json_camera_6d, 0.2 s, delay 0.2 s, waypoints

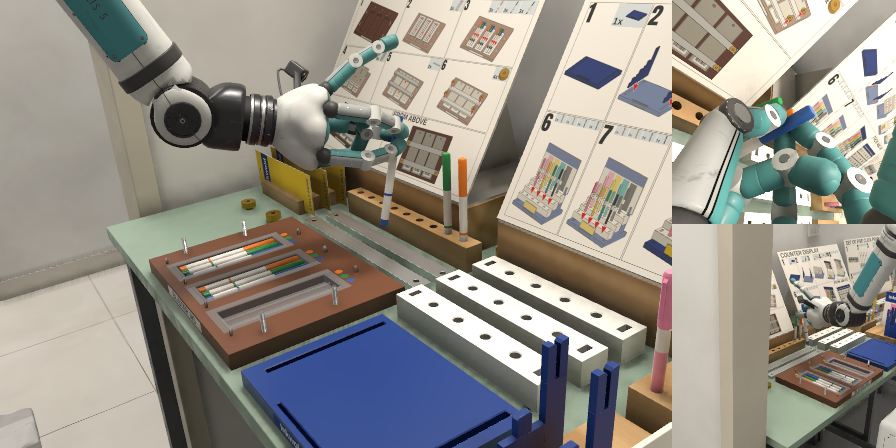R 70 -107 800, 97 9 23, 19 30 -93, 8, tips 0 -11 146, 110 -36 130, 8 10 147, -7 10 147, 20 7 93. Base. Camera 392, -9 -92 -39
{"arm": {"position": [0.070, -0.107, 0.800], "rotation": [0.150, -0.950, -0.274, 0.192, 0.300, -0.934], "gripper": 0.008, "thumb": [0.000, -0.011, 0.146], "index": [0.110, -0.036, 0.130], "middle": [0.008, 0.010, 0.147], "ring": [-0.007, 0.010, 0.147], "little": [0.020, 0.007, 0.093]}, "base": [0.000, 0.000, 0.000]}

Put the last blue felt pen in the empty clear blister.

{"arm": {"position": [0.012, -0.064, 0.764], "rotation": [0.524, -0.851, -0.022, 0.282, 0.198, -0.939], "gripper": 0.000, "thumb": [0.000, -0.001, 0.141], "index": [0.111, -0.036, 0.129], "middle": [0.006, 0.002, 0.143], "ring": [-0.003, 0.002, 0.142], "little": [0.020, 0.007, 0.095]}, "base": [0.000, 0.000, 0.001]}
